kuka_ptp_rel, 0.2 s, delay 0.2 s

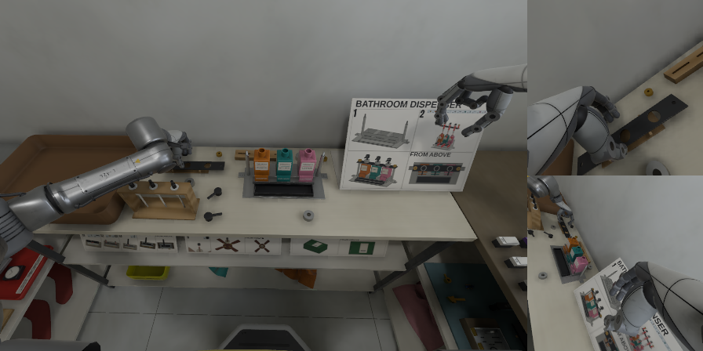R joints 100 104 -101 123 105 -42 -1, 549 -415 327, 0 0 -100, 82 57 0, 36, tips 14 24 134, 26 77 136, 7 77 135, -11 43 71. L joints 37 52 -52 100 30 -61 57, 693 293 54, 1 -1 -100, -100 1 -1, 50, tips 13 -18 134, 25 -83 135, 7 -84 135, -11 -43 71. Torso joints 782. Base. Head 1 51. Camera 131 1 651, 63 1 -78, 2 -100 0

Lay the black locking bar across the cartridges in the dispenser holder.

R: GRIP(36.6)
L: PTP_REL {A1 0.03, A2 -0.08, A3 -0.03, A4 0.01, A5 -0.05, A6 -0.06, A7 0.05}
L: GRIP(49.7)
